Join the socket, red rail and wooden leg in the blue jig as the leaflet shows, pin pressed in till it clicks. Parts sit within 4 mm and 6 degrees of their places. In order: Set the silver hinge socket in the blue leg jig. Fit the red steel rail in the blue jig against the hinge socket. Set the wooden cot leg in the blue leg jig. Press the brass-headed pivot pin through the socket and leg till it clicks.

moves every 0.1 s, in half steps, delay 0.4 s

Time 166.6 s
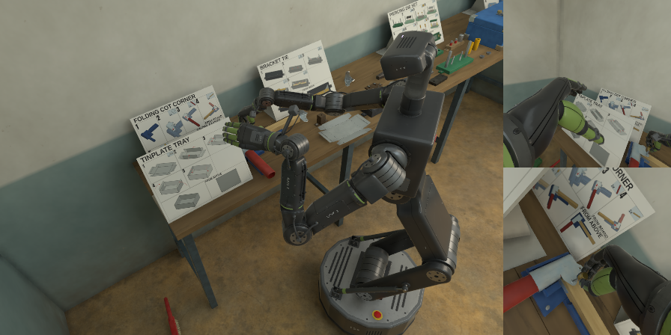C545 R469760579498600503411497546007t515534624i521560625m504553625r487551622l472553609e568725565 L477677472470555578590543505096t515512623i521394624m504394625r487393622l472396602e514735414

R504516500m501495498
R504518500
R504524500t504523491i498482493
R504528498t504525489i498480492m500494497
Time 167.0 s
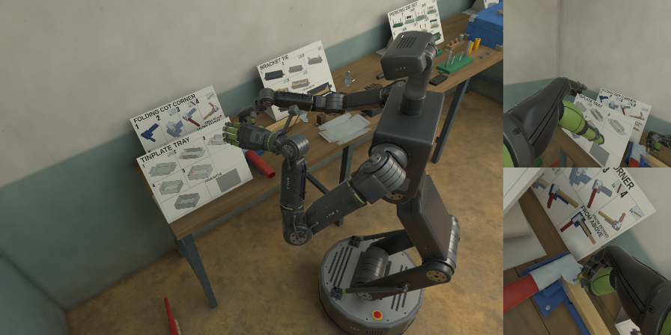C545 R469761579498600503411497546006t514535624i521560626m504553625r487551622l472553609e568725565 L477677472470555578590543505096t515512623i521394624m504394625r487393622l472396602e514735414

R502528499t505528488i498479492m500493497
R504536500
R504544500t505529487i498482493m501492496
R504550500
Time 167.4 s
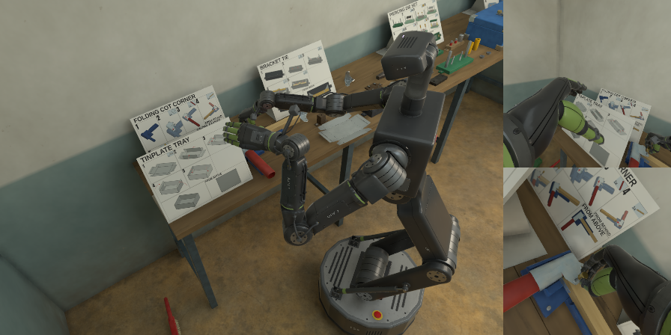C545 R469764579498600503411497546006t514536623i522560626m504553625r487550622l472552609e568726564 L477677472469555578590543505096t515512623i521394624m504394625r487393622l472396602e514735414

R503542501
R504538500
R504532500
R504532500
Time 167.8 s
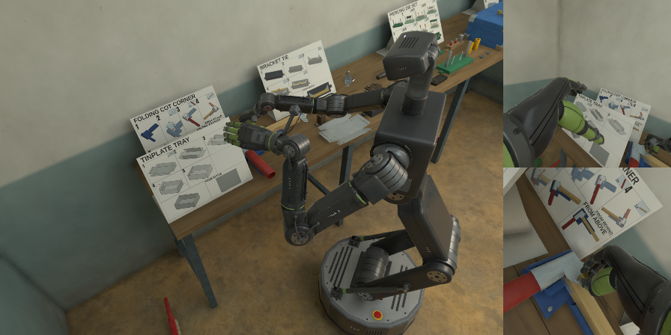C545 R469767579497600503411496546005t513536623i523558626m503553625r487550622l472552609e568727563 L477677472469555578590543505096t515512623i521394624m504394625r487393622l472396602e514735414

hold
hold
R504516500t506522491i497488495m501494497
R503500501500500500500t502508498i499496499m500498499
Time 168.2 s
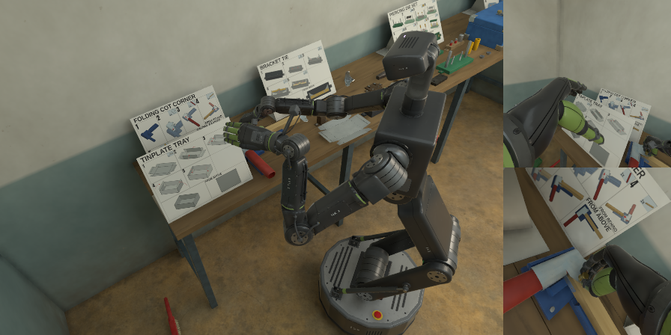C545 R469770579497600503411496546004t511536623i523557625m504553625r487550622l472552609e568728563 L477677472469555578590543505096t515512623i521394624m504394625r487393622l472396602e514735414

R503498501t500499500i500501500m500501500r500501500l500501500
Rt500497500i501503500m500503500r500504500l500504500
Rt500496500i501505500m500505500r500506500l500506500
Rt502489500i500512499m500517500r500519501l500517500
Rt504489501i498509500m500515500r500516500
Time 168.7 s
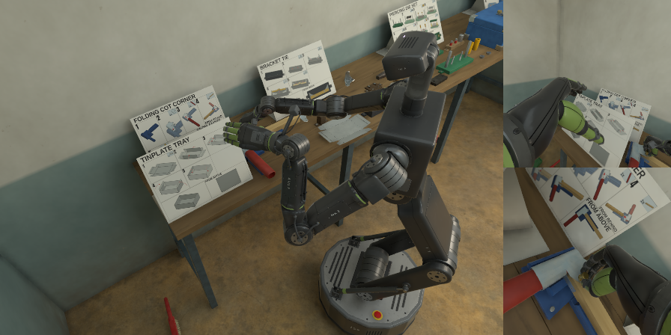C545 R469770579497600503411496546005t511535623i523558625m504553625r487550622l472552609e569728563 L477677472470555578590543505096t515512623i521394624m504394625r487393622l472396602e514735414

Rt503495501m500509500
Rt502500500l500505500
Rt501502500i499500500
R503496501t501496500i499505500m500505500r500506500l500507500
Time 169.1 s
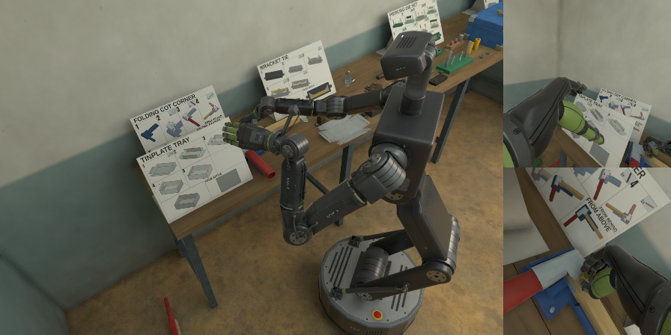C545 R469770579497600503411496546018t511529624i524564625m504561625r487559622l472560609e569729563 L477677472470555578590543505096t515512623i521394624m504394625r487393622l472396602e514735414

R504482498t501490500i500510500m500510500r500510500l500510500
R507462495
R517440484
R533426469i500501500e512496523
